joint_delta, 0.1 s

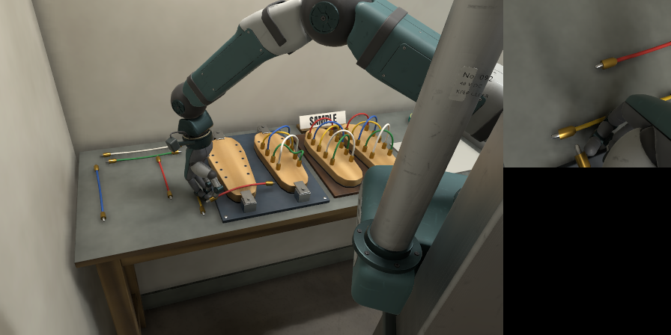R joints -75 61 75 56 12, 168 499 16, -31 -69 -66, 32 57 -75, 11, tips 18 27 108, 18 61 108, 6 44 64. Torso joints 683. Base. Camera -436 279 612, 77 18 -61, 27 -96 6

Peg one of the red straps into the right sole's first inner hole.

R500500500500500502t500501499i499506499m500498508 B500500500
